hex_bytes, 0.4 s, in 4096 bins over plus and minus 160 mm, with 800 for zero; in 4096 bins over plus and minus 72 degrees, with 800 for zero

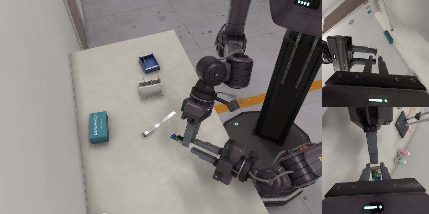R 32 711 453, -30 82 -49, -43 -58 -70, 29. L 53 719 435, -85 0 53, -30 82 -49, 16. Camera 850, -5 77 63, 100 7 0

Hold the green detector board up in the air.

800800800800800800FFF8028048E07EF7FC806DA4
